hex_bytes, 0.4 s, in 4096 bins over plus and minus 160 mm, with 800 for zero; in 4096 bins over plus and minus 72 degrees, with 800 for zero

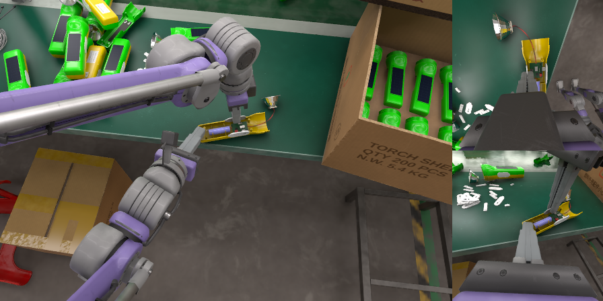R -48 647 329, 32 49 81, 93 0 -37, 0. L 36 644 370, 7 100 2, 17 1 -99, 1. Camera 677, 2 91 40, 100 -2 0

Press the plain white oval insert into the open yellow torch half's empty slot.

8128067F4800800800FFF8047F87B3800800800FFF
